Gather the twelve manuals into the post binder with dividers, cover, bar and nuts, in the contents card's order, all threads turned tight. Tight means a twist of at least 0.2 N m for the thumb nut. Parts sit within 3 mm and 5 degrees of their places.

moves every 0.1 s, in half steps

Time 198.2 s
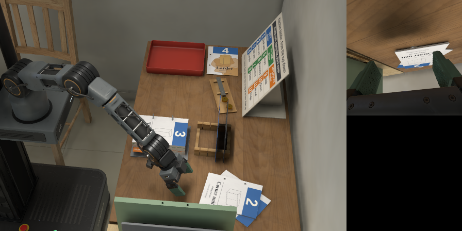C546 R510845499551585485528500596094e423756541

B547500500
B556500500
B561500500
B564500500
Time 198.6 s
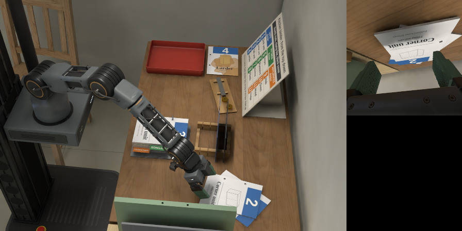C546 R533845497551585485528500596094e446756539

B565500500
B564500500
B559500500
B552500500
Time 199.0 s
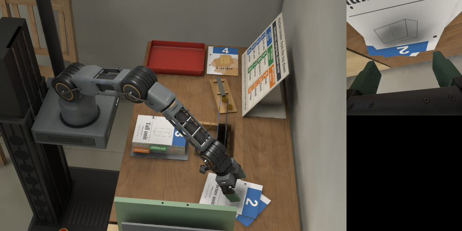C546 R560845494551585485528500596094e473756536

B541500500
B530500500
B518500500
hold
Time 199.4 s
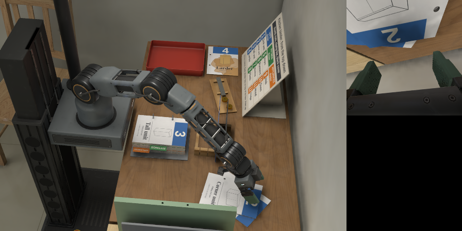C546 R574845492551585485528500596094e486756534

hold
hold
hold
R509508497
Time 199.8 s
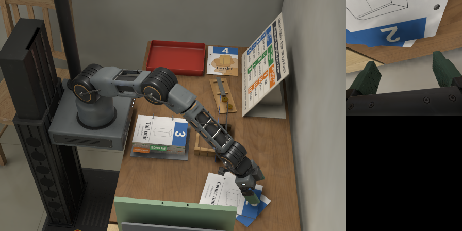C546 R574845492551585485528500596094e487756534

R519516493501500503500
R538530486503500507500
R550542482503502509500
R542548482502502508500
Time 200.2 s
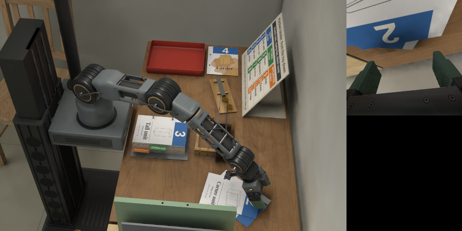C546 R581851490547587486529500596094e491770533

R526544489
R504530498499500502500
R484518506500498500500
R466506519500492500500
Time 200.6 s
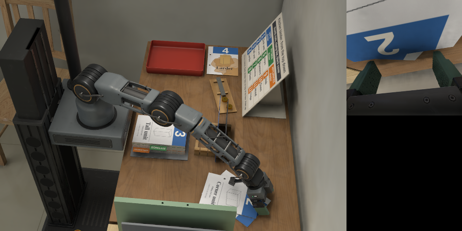C546 R583858489545588486529500596094e492779532

R452500526500484500500
R443500532500478500500
R441500533500476500500
R442500527502482501500
